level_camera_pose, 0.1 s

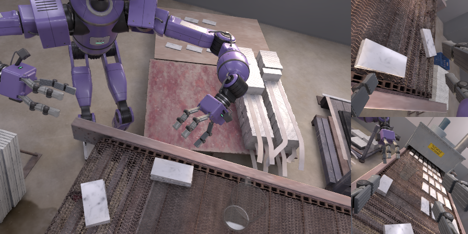R -241 614 601, 97 18 -17, -9 -39 -92, 101. L 159 778 617, -59 59 -55, -62 -77 -16, 113. Camera 942, 10 73 67, 99 -14 0
R440653400597518483491461408101 L540694404441559445438423484113

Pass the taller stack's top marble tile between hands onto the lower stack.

L540698402447569450437429469108
